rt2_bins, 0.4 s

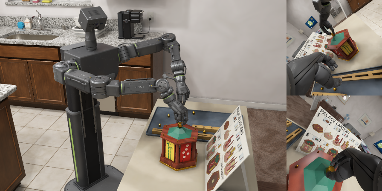R 685 52 219, 2 0 -100, 98 21 2, 19, tips 15 22 105, 18 53 105, 4 53 106, -8 34 56, -18 33 50. L 531 235 203, 0 0 -100, -86 50 0, 30, tips 13 -18 105, 20 -61 106, 5 -61 105, -8 -34 56, -18 -33 50. Base. Camera 1498 -970 979, -65 62 -43, 70 72 -2

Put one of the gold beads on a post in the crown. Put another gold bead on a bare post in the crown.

0 113 112 152 128 125 121 147 127 121 128 129 136 128 128 137 128 128 128 128 128 128 128 128 128 128 128 128 128 159 128 128 128 128 128 128 128 128 128 128 128 128 128 128 128 128 128 128
